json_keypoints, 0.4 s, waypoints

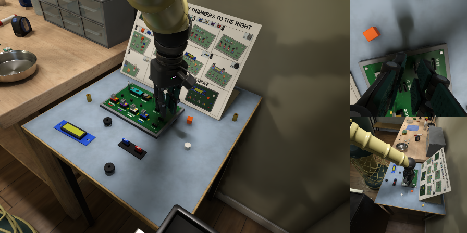R 784 -220 68, 0 0 -100, -98 20 0, 19. Base. Camera 474 -585 494, 50 52 -70, 77 -63 9
{"arm": {"points": [783.8, -219.5, 188.3, 802.8, -223.8, 68.3, 765.1, -216.2, 68.2]}, "base": [0.0, 0.0, 0.000]}

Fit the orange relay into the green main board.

{"arm": {"points": [841.3, -259.1, 182.9, 856.2, -278.9, 63.1, 826.2, -242.5, 62.6]}, "base": [-0.1, 0.0, 0.000]}
